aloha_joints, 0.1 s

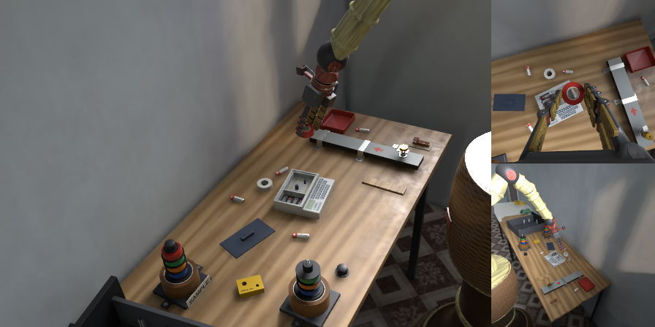R joints 18 22 12 113 -31 14 -130, 593 -221 225, 28 -23 -93, -63 -78 0, 49. Torso joints 292. Base. Camera 489 1043 1082, 19 -77 -61, -98 -15 -11
[0.316, 0.388, 0.210, 1.971, -0.546, 0.253, -2.269, 0.37, 0.292, 0.000, 0.000, 0.000]

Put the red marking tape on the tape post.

[0.225, 0.349, 0.229, 2.015, -0.556, 0.238, -2.243, 0.30, 0.292, 0.000, 0.000, 0.000]
